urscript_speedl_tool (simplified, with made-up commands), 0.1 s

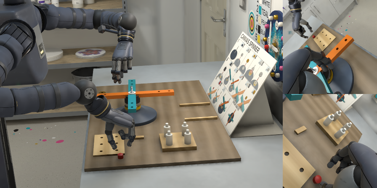R -89 659 1311, 0 100 0, 94 0 33, 19, tips 15 23 124, 15 70 125, 6 44 75, -10 40 67, -22 39 59. L -109 575 1715, -2 100 -4, 19 4 98, 51, tips 15 -15 124, 24 -79 125, 6 -84 125, -10 -40 66, -22 -39 60. Base. Camera 1569, -2 35 94, 100 4 0

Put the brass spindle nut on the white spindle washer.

right: speedl(in_tool([0.000, 0.000, 0.000, 0.00, 0.00, 0.00]), a=5)
right: rq_move(205)
right: set_thumb([0.000, 0.000, 0.000])
right: set_index([0.000, 0.000, 0.000])
right: set_middle([0.000, 0.000, 0.000])
right: set_ring([0.000, 0.000, 0.000])
right: set_little([0.000, 0.000, 0.000])
left: speedl(in_tool([0.154, 0.171, 0.065, 0.00, 0.00, 0.00]), a=5)
left: rq_move(134)
left: set_thumb([0.000, -0.021, 0.000])
left: set_index([0.000, 0.033, -0.001])
left: set_middle([0.000, -0.032, 0.000])
left: set_ring([0.000, 0.000, 0.000])
left: set_little([0.000, 0.000, 0.000])
set_base([0.000, 0.000, 0.00])
